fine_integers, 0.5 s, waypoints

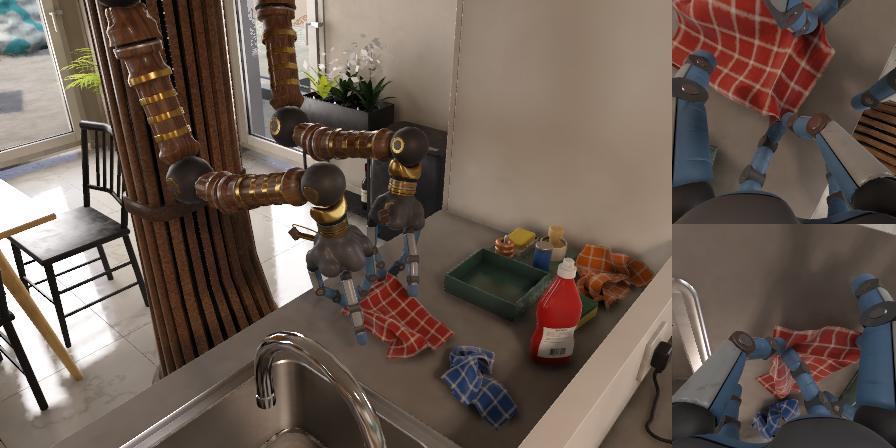R 645 -207 973, 7 17 -98, 68 71 17, 0, tips 0 -10 175, 115 0 177, 0 8 174, -116 0 177. L 649 -70 972, 1 -31 -95, -52 -82 26, 0, tips 0 9 179, 116 0 177, 2 -9 179, -115 0 177. Base. Camera 1223 -991 1686, -54 69 -48, 80 60 -3
64494,-20719,97286,11547,29070,2897,0,0,-991,17543,11543,2,17732,-14,839,17352,-11606,2,17660,64888,-7038,97197,27348,-7557,1388,0,0,870,17950,11557,-15,17734,248,-897,17854,-11541,-4,17728,0,0,0

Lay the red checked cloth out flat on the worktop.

60553,-20402,96010,11680,29291,2864,0,0,292,16716,11535,2,17739,-5,-927,16141,-11575,2,17674,60758,-6654,96015,27376,-7491,1034,0,0,-1411,16551,11552,-14,17739,17,2061,15793,-11538,-3,17732,-21,2,2
